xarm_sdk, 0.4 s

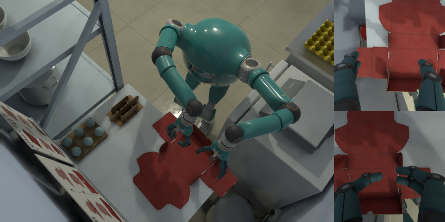R 604 104 126, 35 -10 -93, -25 -97 1, 26, tips 0 -22 130, 12 21 130, -12 21 131. L 615 290 128, 34 -10 -93, -27 -96 0, 126, tips 0 75 145, 12 -74 147, -12 -74 146. Base. Camera 1053 287 1376, -40 -21 -89, -53 84 4
right.set_servo_cartesian([603.6, 104.3, 126.0, 179.7, -21.5, -14.5])
right.set_gripper_position(173)
right.move_thumb(0.0, -22.0, 129.5)
right.move_index(11.5, 20.8, 130.4)
right.move_middle(-11.5, 20.8, 130.6)
left.set_servo_cartesian([614.5, 289.9, 127.7, 180.0, -21.0, -15.9])
left.set_gripper_position(850)
left.move_thumb(0.0, 75.1, 145.4)
left.move_index(11.5, -73.9, 146.6)
left.move_middle(-11.5, -74.2, 146.4)
base.move(0.0, 0.0, 0.0)

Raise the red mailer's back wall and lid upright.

right.set_servo_cartesian([613.9, 84.9, 112.5, 182.9, -12.6, -15.0])
right.set_gripper_position(172)
right.move_thumb(0.0, -21.7, 129.7)
right.move_index(11.5, 20.5, 130.5)
right.move_middle(-11.5, 20.9, 130.4)
left.set_servo_cartesian([585.1, 218.7, 102.4, 182.1, -24.7, -16.7])
left.move_thumb(0.0, 75.3, 145.3)
left.move_index(11.5, -73.8, 146.7)
left.move_middle(-11.5, -74.6, 146.3)
base.move(0.1, 0.0, 0.0)
